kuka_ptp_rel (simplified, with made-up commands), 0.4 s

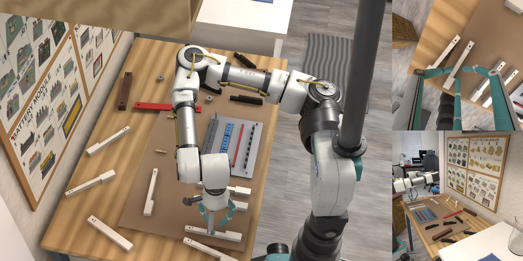R joints 104 18 -96 115 -85 83 18, 353 52 65, 0 0 -100, -20 -98 0, 29, tips 0 -21 200, 18 10 199, -18 10 200. Torso joints 278. Base. Camera 367 888 1513, 3 -64 -77, -100 -3 -1

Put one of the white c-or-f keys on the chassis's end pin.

PTP_REL {A1 -2.19, A2 -0.17, A3 -1.89, A4 -0.06, A5 -3.00, A6 -1.47, A7 0.32}
GRIP(28.8)
